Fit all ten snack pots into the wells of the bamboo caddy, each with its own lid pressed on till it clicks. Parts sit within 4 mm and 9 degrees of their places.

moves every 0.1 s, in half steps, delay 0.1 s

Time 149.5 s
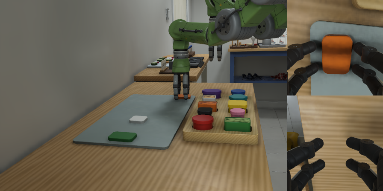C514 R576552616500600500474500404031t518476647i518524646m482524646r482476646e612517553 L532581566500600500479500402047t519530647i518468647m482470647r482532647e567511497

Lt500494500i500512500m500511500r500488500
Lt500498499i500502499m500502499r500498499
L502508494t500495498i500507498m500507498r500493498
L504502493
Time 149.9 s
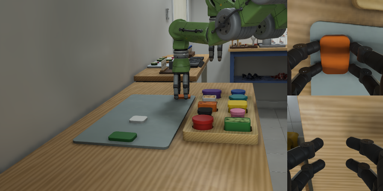C514 R576552616500600500474500404031t518476647i518524646m482524646r482476646e612517553 L532581566500600500479500402040t519527647i518471647m482473647r482529646e567511497

L503482487
L505458476
L512442449500502500500
L518442418
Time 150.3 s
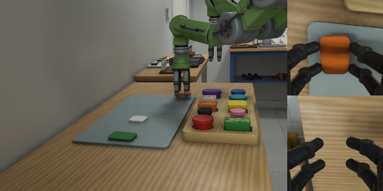C514 R576552616500600500474500404031t518476647i518524646m482524646r482476646e612517553 L533573558500600500478500402040t519527647i518471647m482473647r482528646e569516491

L521456399500502500500
L523474391500504500500
L523488388
L523494388496504499500
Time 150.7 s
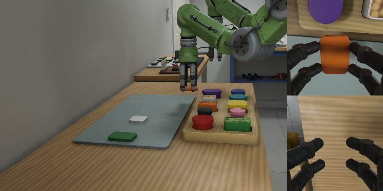C514 R576552616500600500474500404031t518476647i518524646m482524646r482476646e612517553 L538567535499600502476501403040t519527647i518471647m482473647r482528646e576527473

L522498389
L523500391498502499500
L522502392498502499500
L521502399
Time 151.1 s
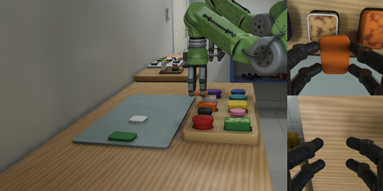C514 R576552616500600500474500404031t518476647i518524646m482524646r482476646e612517553 L542567515500600501474501403040t519527647i518471647m482473647r482528646e585531455

L516502424497502500500
L511502451
L505502476
hold
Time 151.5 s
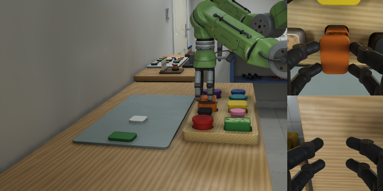C514 R576552616500600500474500404031t518476647i518524646m482524646r482476646e612517553 L544567503500600501474500404040t519527647i518471647m482473647r482528646e590532447

L501500498498500499500
L501500498
hold
hold
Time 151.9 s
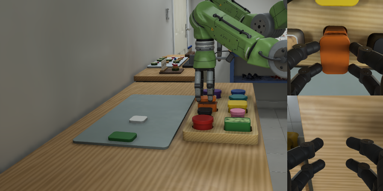C514 R576552616500600500474500404031t518476647i518524646m482524646r482476646e612517553 L544568503500600500474500404040t519527647i518471647m482473647r482528646e590531447

hold
L507502495502504501500
L510506495502506504500
L508512497
L505516497502502501500e505504494
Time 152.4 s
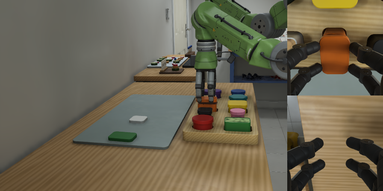C514 R576552616500600500474500404031t518476647i518524646m482524646r482476646e612517553 L545569503499600501471500404040t519527647i518471647m482473647r482528646e591533446

L503518497e504502495
L501516498e503502497
L501510498
hold
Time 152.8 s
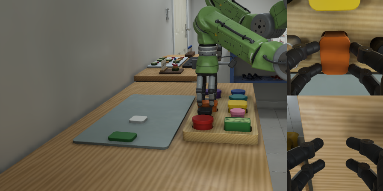C514 R576552616500600500474500404031t518476647i518524646m482524646r482476646e612517553 L545572503498600501470501404040t519527647i518471646m482473647r482528646e592533445

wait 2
L503506497t500487496i500519495m500519494r500482495
L503508497t500475490i500535486m500536484r500465486
L501512496t500464482i500548473m500548472r500452473
L501518496i500548474
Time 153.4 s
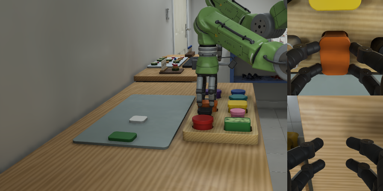C514 R576552616500600500474500404031t518476647i518524646m482524646r482476646e612517553 L545572503498600501470501404037t519526646i518472646m482474646r482527646e592533445

L503522497r500453474
L503524497m500547474
hold
L501520496
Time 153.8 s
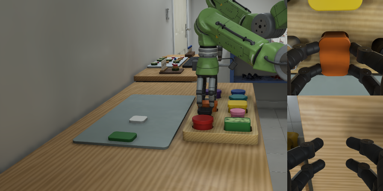C514 R577552616499600500474500404031t518476647i518524646m482524646r482476646e612517553 L545573503498600502471501404036t519525645i518472645m482474645r482526645e592534445

L501506496
L501492496497500497500
L497482497497500492500
L496474499496500489500
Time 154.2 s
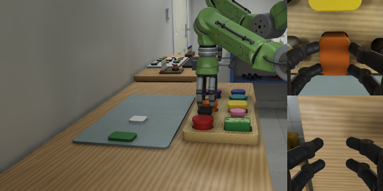C514 R576552616500600500474500404031t518476647i518524646m482524646r482476646e612517553 L545572503500600500471500404037t519525646i518472646m482474645r482526645e591532446

L498480499498500493500
hold
L501496498
hold
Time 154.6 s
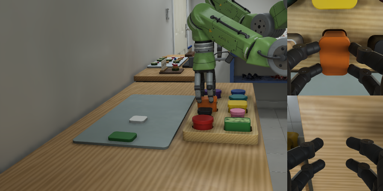C514 R576552616500600500474500404031t518476647i518524646m482524646r482476646e612517553 L545569503504600499471500404037t519525646i518472646m482474646r482526645e589530447

L501500498t500473489i500538483m500538483r500463483
L504506495503502505500t500491497i500514496m500514496r500486496e510504488
L508510497505502512500t500501500i500500501m500500501r500500501
L508512497t500501500i500499500m500499500r500501500
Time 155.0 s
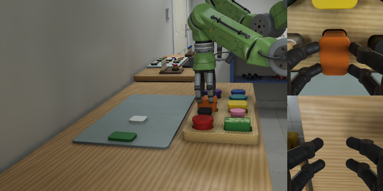C514 R576552616500600500474500404031t518476647i518524646m482524646r482476646e612517553 L545570503502600500470501405038t519526646i518471646m482473646r482527646e591531445

L505512497t500501500i500499500m500499500r500501500
L501510498t500501499i500499499m500499499r500501499
Lt500505500i500497500m500496500r500504500
Lt500506500i500496500m500496500r500505500
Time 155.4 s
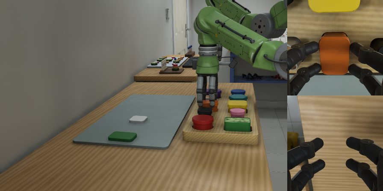C514 R576552616500600500474500404031t518476647i518524646m482524646r482476646e612517553 L546572503499600501470501405043t519528645i518469646m482471646r482529646e592533444

Lt500505501i500497501
L503500497r500502501
hold
hold
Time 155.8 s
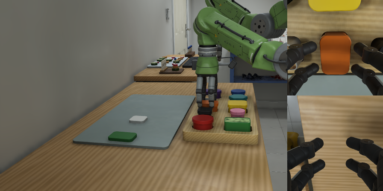C514 R576552616500600500474500404031t518476647i518524646m482524646r482476646e612517553 L546572503499600501470501405052t519534646i518466647m482467646r482534647e592533444

hold
L500482497t500506500i500495500m500493500r500506500
L493466496500502500500t500510500i500490500m500489500r500510500
L467464495500512500500
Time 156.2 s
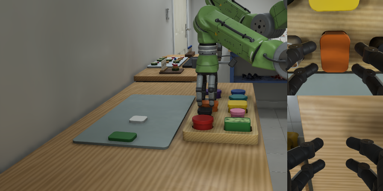C514 R576552616500600500474500404031t518476647i518524646m482524646r482476646e612517553 L544568503499600501468501405065t519541646i518460647m482460646r482540647e592531445

L439470495500520500500
L436482495500524500500
L446492496500524500500
L453498494500524500500
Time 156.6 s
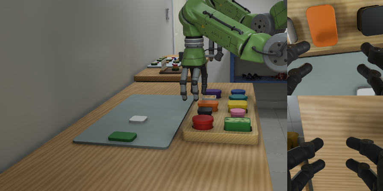C514 R576552616500600500474500404031t518476647i518524646m482524646r482476646e612517553 L532565502500600501454501411072t519544646i518456647m482457646r482543647e585527450

L456500493499522502500
L456498493500522503500
L454498495502522501500
L454500495500522500500
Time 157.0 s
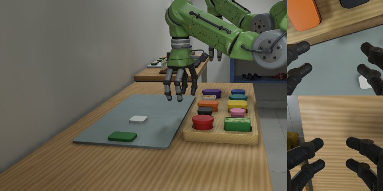C514 R576552616500600500474500404031t518476647i518524646m482524646r482476646e612517553 L522565501500600501439501420072t519544646i518456647m482456646r482543647e579526454

L454500495499522502500
L456502493499522502500
L456502493500522500500
L456502496502522501500
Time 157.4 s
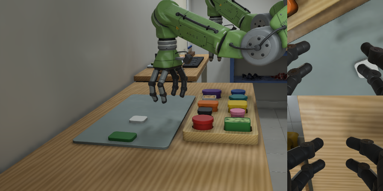C514 R576552616500600500474500404031t518476647i518524646m482524646r482476646e612517553 L512565500501600500427501432072t519544646i518456647m482456646r482543647e572524457

L454502495500522503500
L456506493499522502500
L456508493500522500500
L456510496500522500500
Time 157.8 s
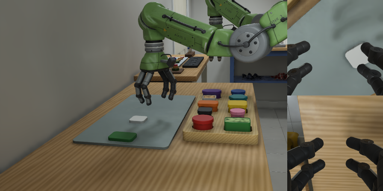C514 R576552616500600500474500404031t518476647i518524646m482524646r482476646e612517553 L502567499501600500416501445072t519544646i518456647m482456646r482543647e565522459

L456512496502520501500
L451526495500514503500
Re499502502 L451538492500508503500e468484507
L468536494
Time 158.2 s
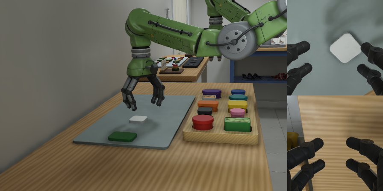C514 R576552616500600500474500404031t518476647i518524646m482524646r482476646e612517553 L491573499501600500411500455072t519544646i518456647m482456646r482543647e558519461

L489526498
L500514497
L501502498
hold
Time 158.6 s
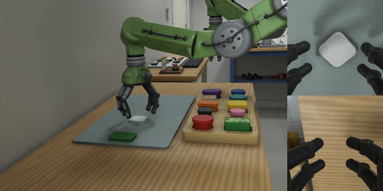C514 R576552616500600500474500404031t518476647i518524646m482524646r482476646e612517553 L489577499500600500411500455072t519544646i518456647m482456646r482543647e557519461

hold
L498512496t500497500i500502500m500503500r500497500e494516500
L495526493500502500500t500491500i500508500m500509500r500492500e494518500
L498526493t500488500i500512500m500512500r500488500e496510499
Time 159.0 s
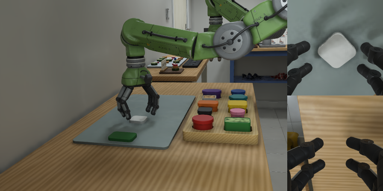C514 R576552616500600500474500404031t518476647i518524646m482524646r482476646e612518553 L488580498500600500410500456063t519538646i518460647m482461646r482539647e557521461

L498516496t500488500i500512500m500512500r500488500
L503510497t500488500i500512500m500512500r500488500
Lt500488500i500512500m500512500r500488500
Lt500493500i500512500m500511500r500489500
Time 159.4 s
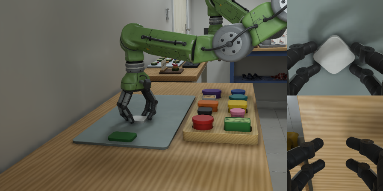C514 R576552616500600500474500404031t518476647i518524646m482524646r482476646e612517553 L488581498500600500410500456041t519527647i518469647m482472647r482527647e556521461

Lt500501500i500501500m500499500r500494500
Lt500496499i500504499m500503499r500497499
L503502497t500493498i500508498m500508498r500493498
L507484498m500509498r500495498
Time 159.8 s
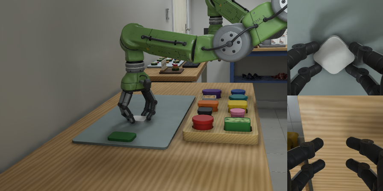C514 R576552616500600500474500404031t518476647i518524646m482524646r482476646e612517553 L488581498500600500410500456039t519526647i518470647m482472647r482524647e556521461

L516462503r500494498
L541446514
L566444525500498500500
L585456533
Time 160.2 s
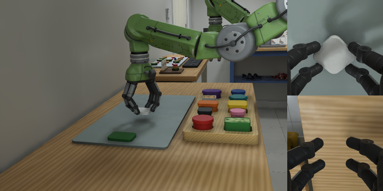C514 R576552616500600500474500404031t518476647i518524646m482524646r482476646e612517553 L496571501499600500411500455038t519525647i518471647m482473647r482524647e562521461

L592470537498498499500
L595484540500496497500
L595492540
L596498538500496497500
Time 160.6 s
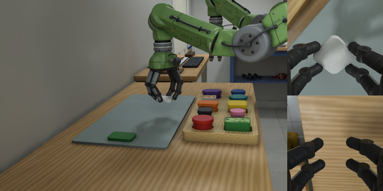C514 R576552616500600500474500404031t518476647i518524646m482524646r482476646e612517553 L518567511499600500412499453038t519525647i518471647m482473647r482524647e573523460

L598500537
L596500538501498498500
L596500538501498498500
L591500536500498500500
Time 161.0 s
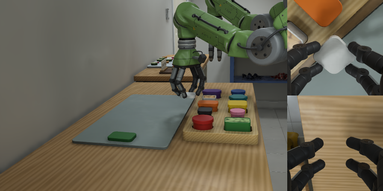C514 R576552616500600500474500404031t518476647i518524646m482524646r482476646e612517553 L536567519499600500412500452038t519525647i518471647m482473647r482524647e581525459

L583500532501498498500
L560500522501498498500
L536500513
L517500504
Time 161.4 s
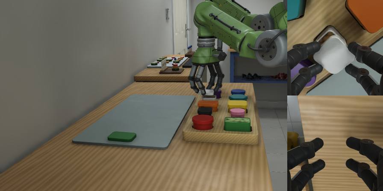C514 R576552616500600500474500404031t518476647i518524646m482524646r482476646e612517553 L550567524499600500413499450038t519525647i518471647m482473647r482524647e585526459

L506500500
hold
hold
L504502493
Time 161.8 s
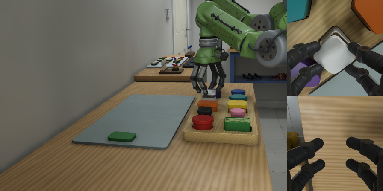C514 R576552616500600500474500404031t518476647i518524646m482524646r482476646e612517553 L550567524500600500413500450038t519525647i518471647m482473647r482524647e585527459

L503506487502502501500
L503512490
L502518494
L501520498
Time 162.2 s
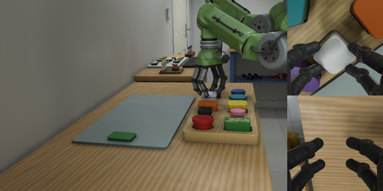C514 R576552616500600500474500404031t518476647i518524646m482524646r482476646e612517553 L551570523499600501413500451038t519525647i518471647m482473647r482524647e586528457

L501518498
L500510497
hold
hold
